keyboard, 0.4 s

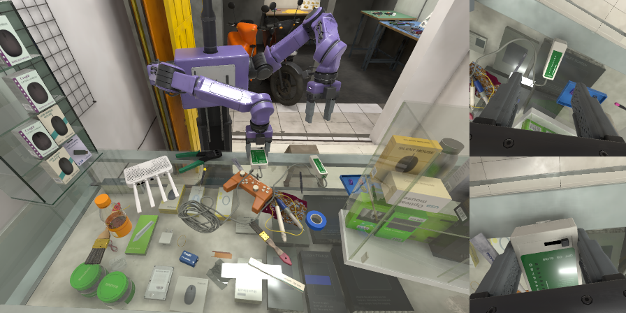R 86 570 652, 0 100 -1, 100 0 5, 63. L 291 405 653, 3 98 -17, 97 1 23, 60. Base. Camera 1608, 0 67 74, 100 1 0

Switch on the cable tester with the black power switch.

R> f17 w3 x10
